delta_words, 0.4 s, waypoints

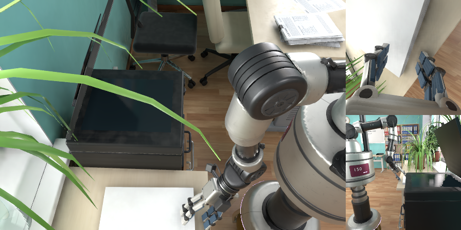R 72 866 255, -49 82 -29, 86 50 -3, 70. Camera 1061, 0 80 60, 100 0 0

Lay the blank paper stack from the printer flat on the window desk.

R right 2 up 3 tipaway 0
